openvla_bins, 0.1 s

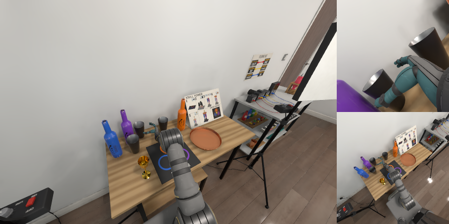R -166 125 874, -96 -14 24, 28 -54 80, 81, tips 13 -16 100, 18 95 101, 3 96 102. Base. Camera 706, 0 -83 -56

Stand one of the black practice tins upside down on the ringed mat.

126 126 130 128 122 124 255 128 128 128 128 128 128 128 128 128 128 128 128
